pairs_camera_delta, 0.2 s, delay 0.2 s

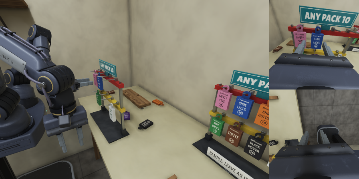R -201 180 456, 2 92 38, -84 22 -49, 40. L -269 -47 826, 84 -16 52, 54 30 -78, 60. Base. Camera 559, -2 -92 -38

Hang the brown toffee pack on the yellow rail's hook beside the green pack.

R: position x=+0 y=+0 z=+0 rotation rx=+0.0 ry=+0.0 rz=-0.1 | L: position x=-55 y=-1 z=+74 rotation rx=-8.6 ry=-4.7 rz=+8.6 grip=+16 | base forward=+0 left=+0 turn_left=+0.0
